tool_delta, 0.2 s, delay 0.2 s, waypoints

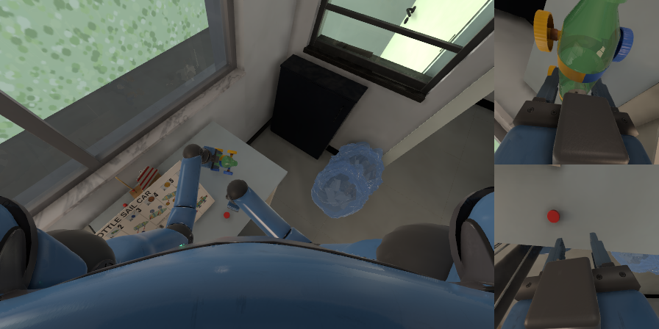R -46 836 247, -5 100 7, 38 -5 92, 50. L -150 811 467, 28 88 38, -23 44 -87, 61. Base. Camera 941, 0 88 48, 100 0 0

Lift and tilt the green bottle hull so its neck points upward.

R534448546506492475500 L491502499497505500497 B500500500
